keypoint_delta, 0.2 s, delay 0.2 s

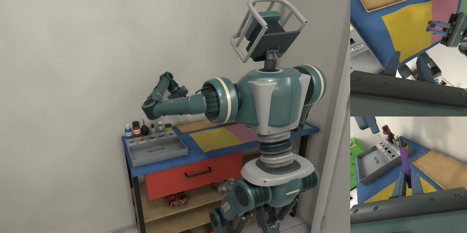R 176 558 1363, -92 36 13, 17 6 98, 12. L 40 478 1315, 52 85 -6, 84 -52 -17, 38. Base. Camera 685, -2 37 93, 100 6 0

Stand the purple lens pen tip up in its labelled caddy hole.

R454513475494480481486476473 L509500501510490517512496502 B500500500
